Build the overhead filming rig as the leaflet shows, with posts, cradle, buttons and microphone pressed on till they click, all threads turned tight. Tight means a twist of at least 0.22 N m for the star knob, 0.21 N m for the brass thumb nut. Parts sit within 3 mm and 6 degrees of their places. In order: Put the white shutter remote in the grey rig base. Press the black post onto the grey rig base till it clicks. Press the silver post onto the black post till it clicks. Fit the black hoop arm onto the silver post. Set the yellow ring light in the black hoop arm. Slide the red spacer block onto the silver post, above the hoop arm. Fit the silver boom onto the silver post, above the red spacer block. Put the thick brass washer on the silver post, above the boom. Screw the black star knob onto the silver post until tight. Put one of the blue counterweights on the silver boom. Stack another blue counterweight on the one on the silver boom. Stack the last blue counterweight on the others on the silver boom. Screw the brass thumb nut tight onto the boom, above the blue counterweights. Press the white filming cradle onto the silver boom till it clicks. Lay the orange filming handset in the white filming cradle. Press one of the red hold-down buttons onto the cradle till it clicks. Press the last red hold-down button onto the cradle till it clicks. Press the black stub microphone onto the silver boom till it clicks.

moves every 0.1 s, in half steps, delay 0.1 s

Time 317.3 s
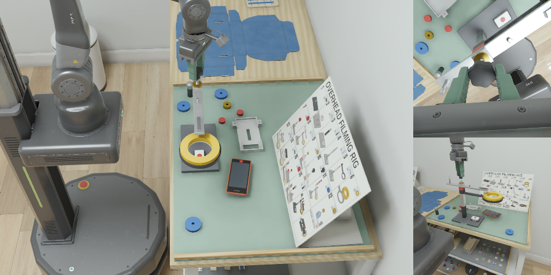C548 R491743526500600500453500412036e412637531

R500514500
R499512502
R499510502
R500506500
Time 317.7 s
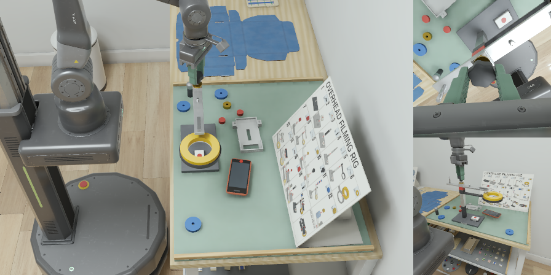C548 R491747526500600500453500412036e414637531

hold
hold
R500502500500546500500
R500502500500592500500
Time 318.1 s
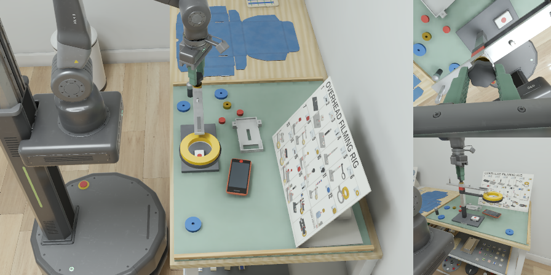C548 R491747526500600500453500412036e415637531

R500502500500608500500
R500502500500612500500
R500502500500612500500
R500502500498612499500
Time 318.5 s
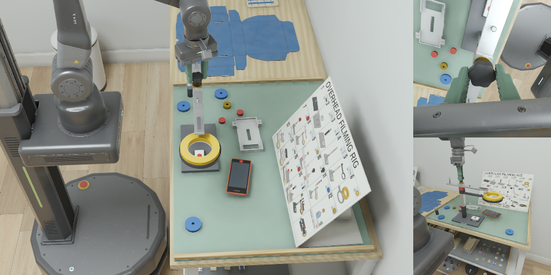C548 R491747526500600500405500468036e415637531

R500502500498612499500
R500502500500612500500
R500502500500612500500
R500502500498612499500
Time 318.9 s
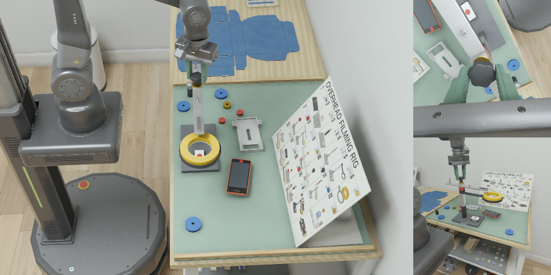C548 R491747526500600500413500550036e415637531

R500502500498610499500
R499502497498610499500
R499502497498612499500
R498502499498612499500
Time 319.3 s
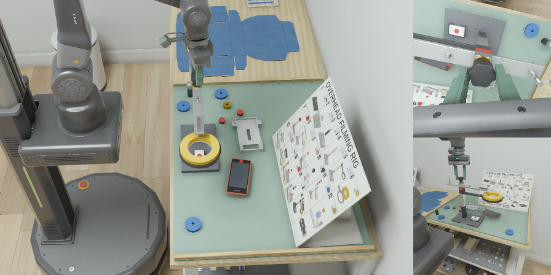C548 R491747526500600500479500598036e415637531

R498502499498612499500
R498502499498612499500
R498502499499612502500
R498502499499612502500
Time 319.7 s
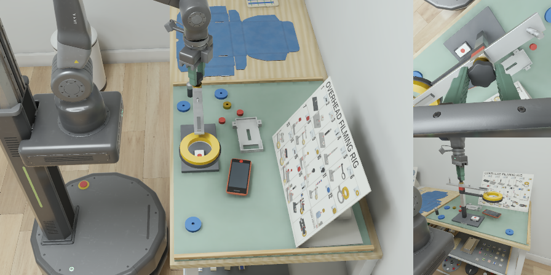C548 R491748526500600501559499581036e415637531

R498502499499612502500
R498502499499612502500
R497502501499612502500
R497502501499610502500
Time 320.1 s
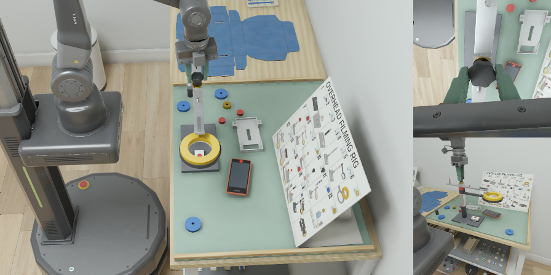C548 R491748526500600501600500510036e415637531

R497502501499610502500
R497502501500612500500
R497502501500612500500
R499502502500604500500
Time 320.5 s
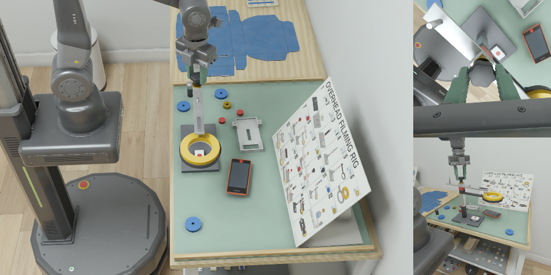C548 R491748526501600500574500433036e414637531

R499502502500566500500
hold
hold
hold
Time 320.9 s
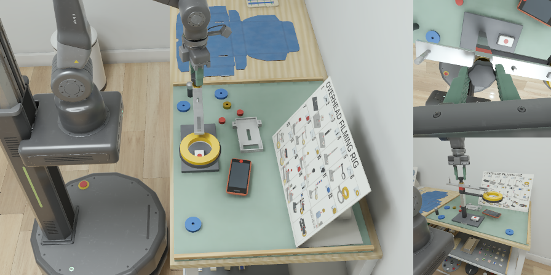C548 R491748526500600500533500406036e414637531

R500502500500502500511
hold
hold
hold
hold
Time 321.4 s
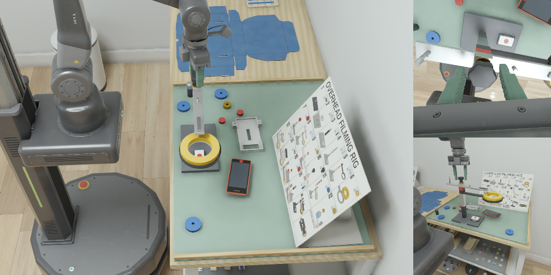C548 R491748526500600500532500405047e415637531

hold
R498498499500474500500
R498498499500430500500
R500498500500400500500
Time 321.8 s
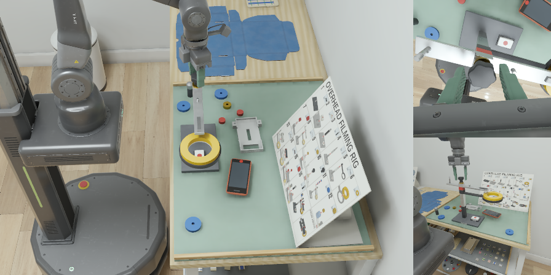C548 R491748526500600500547500412047e415637531

R500500500499390502500
R499500502499390502500
R500498500502390501500
R500498500502390501500
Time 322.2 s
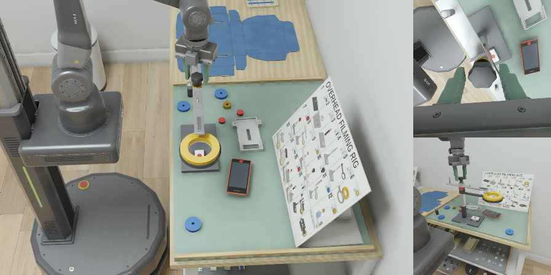C548 R491748526500600500597500474047e415637532

R500500500500390500500
R500500500500390500500
R498500499500390500500
R498500499500388500500
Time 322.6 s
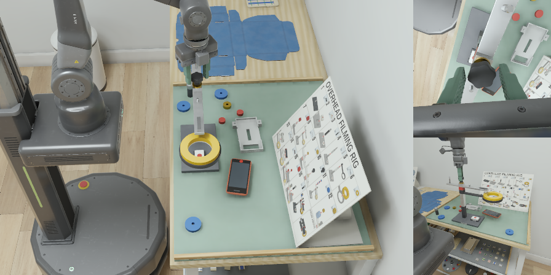C548 R491748526500600500584500555047e415637531

R497498501500388500500
R499498502502390501500
R500500500502390501500
R500500500500390500500
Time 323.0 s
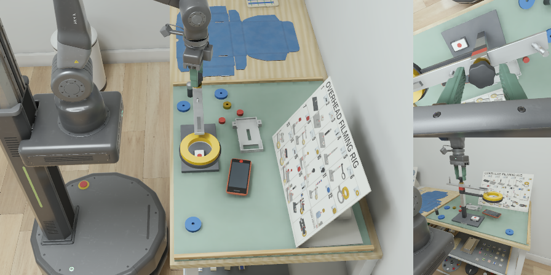C548 R491748526500600500514500599047e415637531

R498500499500390500500
R498500499500390500500
R500500500500390500500
R500498500500390500500
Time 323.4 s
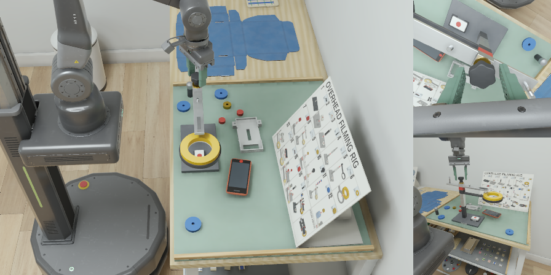C548 R491748526500600500436500577047e415637531

R500498500500390500500
R497500501500390500500
R497500501500390500500
R500500500500388500500
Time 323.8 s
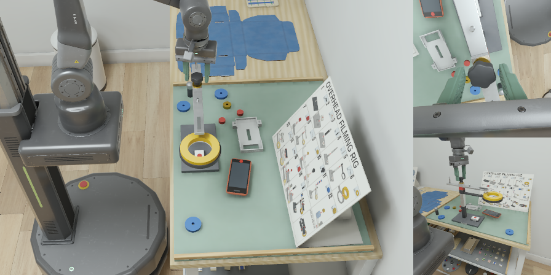C548 R491748526500600500400500503047e415637531

R500500500500388500500
R500500500500390500500
R498498499500390500500
R498498499500390500500
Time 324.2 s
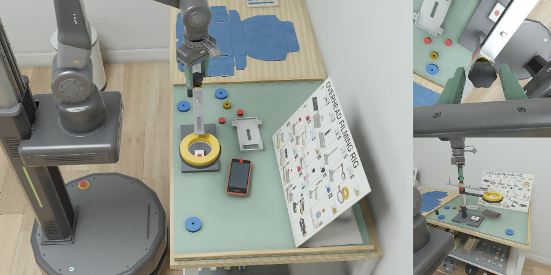C548 R491748526500600500432500427047e415637531

R500500500502390501500
R499500502502414501460
R500500500500460500460
R498498499500490500460
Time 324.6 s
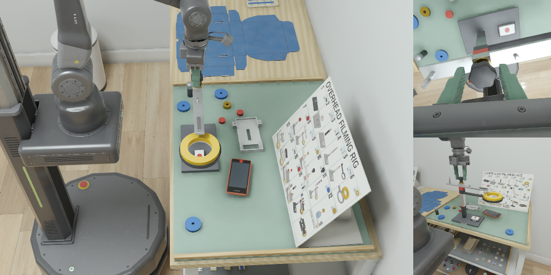C548 R491748526499600500494500400047e415637531

hold
R500500500501502498463
hold
R499500502500526500500
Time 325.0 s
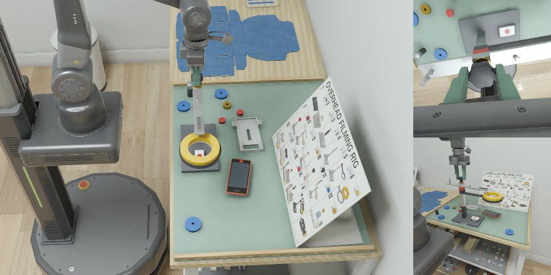C548 R491748526500600500495500400036e415637531

R499500502500570500500
R498500499500600500500
R498500499500608500500
R500500500498610499500
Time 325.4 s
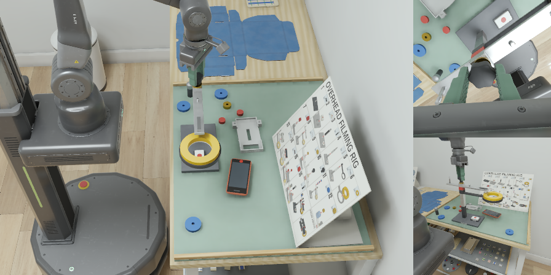C548 R491748526500600500443500418036e415637531

R500500500498610499500
R500500500500610500500
R500500500500610500500
R499500502498610499500
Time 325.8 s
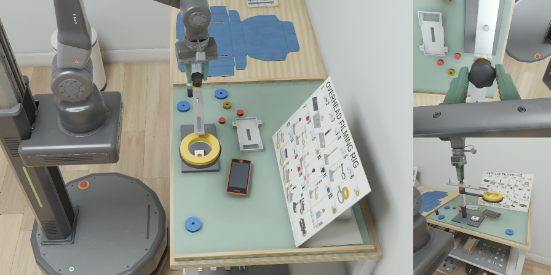C548 R491748526500600500401500488036e415637531

R497500501498610499500
R498500499500610500500
R500500500500610500500
R500500500498610499500
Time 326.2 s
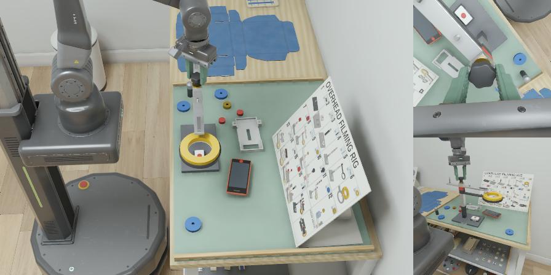C548 R491748526500600501424499566036e415637531

R500500500498610499500
R500500500498612499500
R500500500498612499500
R498500499498610499500
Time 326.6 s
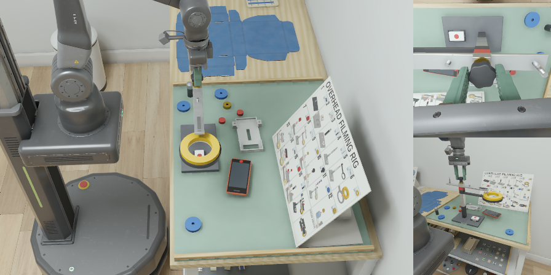C548 R491748526500600500499500600036e415637531

R498500499500610500500
R498500499499610502500
R500500500497610501500
R498500499497610501500
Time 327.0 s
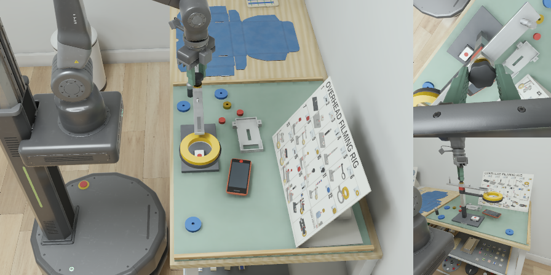C548 R491748526500600501574499568036e415637531

R498500499499610502500
R498500499499610502500
R498500499499610502500
R498500499499610502500
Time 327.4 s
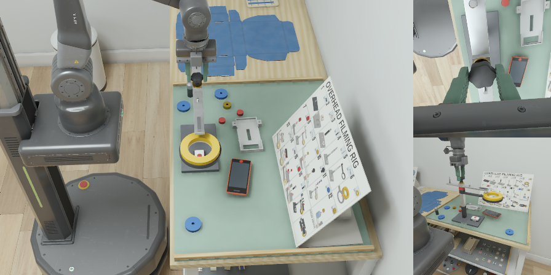C548 R491748526500600500600500490036e415637531

R498500499499612502500
R497500501500612500500
R497500501500610500500
R500500500500584500500
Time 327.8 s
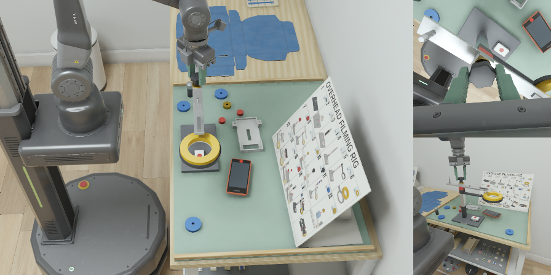C548 R491748526501600500559500419036e415637531

R500500500500540500500
hold
R498500499500502500500
hold
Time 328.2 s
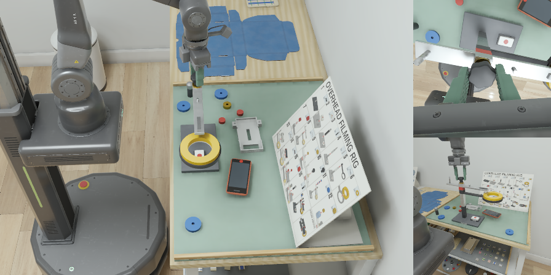C548 R491748526500600500534500406036e415637531

hold
R500500500500500500510
hold
hold
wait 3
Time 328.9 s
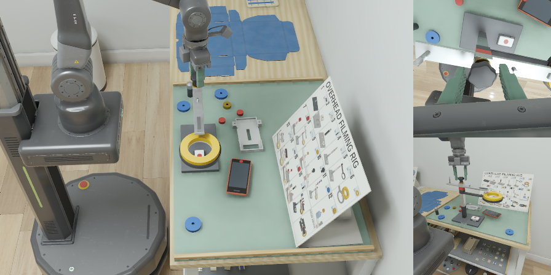C548 R491748526500600500533500406046e415637531

R497498501500474500500
R497498501500430500500
R498500499500400500500
R500500500500390500500
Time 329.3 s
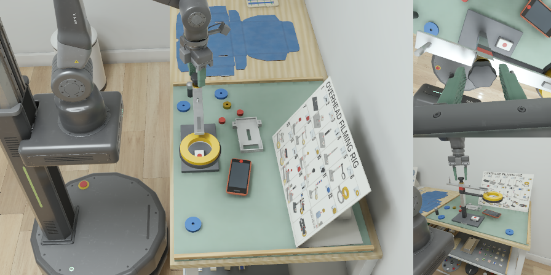C548 R491748526500600500556500417046e415637531

R500500500500390500500
R500498500500390500500
R498500499499390502500
R498500499499390502500
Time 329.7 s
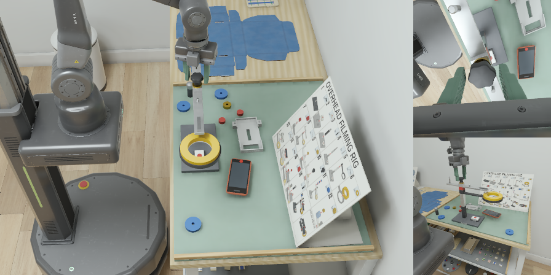C548 R491748526500600500599500486046e415637531

R499500502502390501500
R499498502502390501500
R498498499500390500500
R500500500500390500500
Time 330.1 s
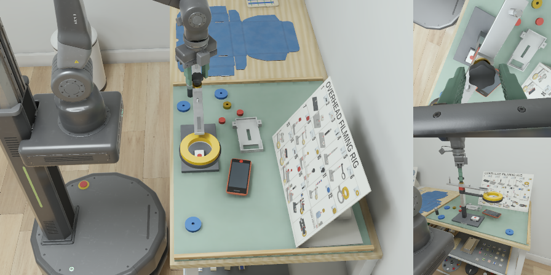C548 R491748526500600500577500564046e415637531

R500500500500390500500
R500500500500390500500
R498500499500390500500
R498500499500390500500
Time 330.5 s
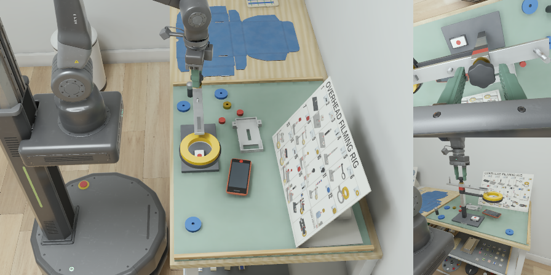C548 R491748526500600500503500600046e415637531

R498498499500390500500
R499498502500390500500
R499500502500390500500
R500500500500390500500
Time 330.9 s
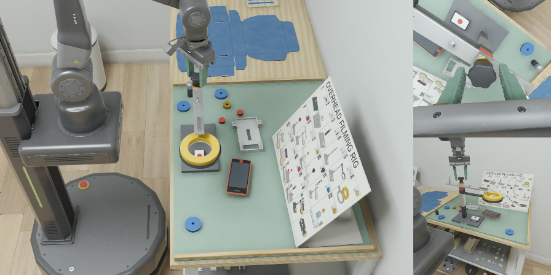C548 R491748526500600500428500569046e415637531

R498500499500390500500
R498498499500390500500
R500498500500390500500
R500500500500390500500
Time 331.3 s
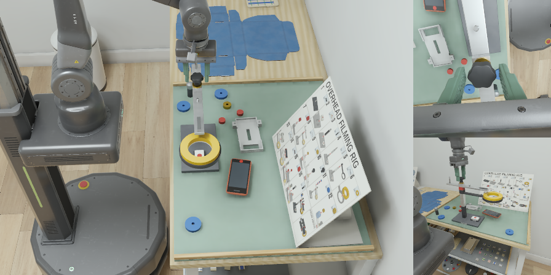C548 R491748526500600500400500492046e415637531

R500500500500390500500
R497500501500390500500
R497500501500390500500
R500498500500390500500
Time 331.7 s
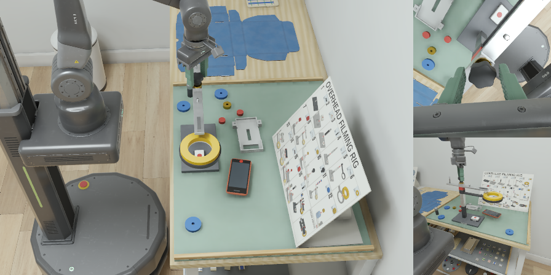C548 R491748526500600500439500420046e415637531

R500498500500414500460
R500500500500460500460
R498500499500490500460
hold
